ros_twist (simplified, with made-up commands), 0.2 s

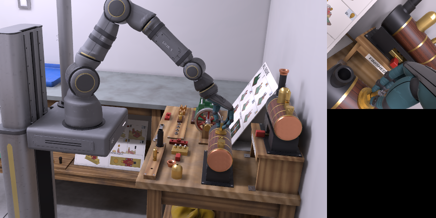R 541 28 155, 0 0 -100, 100 -9 -1, 5, tips 12 30 104, 20 46 105, 6 47 106. Base. Camera 505 -1173 636, -13 93 -34, 99 15 4

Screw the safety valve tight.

twist: {linear: {x: 0.000, y: -0.003, z: -0.001}, angular: {x: 0.01, y: 0.00, z: -1.50}}
gripper: {position: 0.000}
thumb: {thumb_x: 0.000, thumb_y: 0.000, thumb_z: 0.000}
index: {index_x: 0.000, index_y: 0.000, index_z: 0.000}
middle: {middle_x: 0.000, middle_y: 0.000, middle_z: 0.000}
cmd_vel: {linear: {x: 0.000, y: 0.000}, angular: {z: 0.00}}
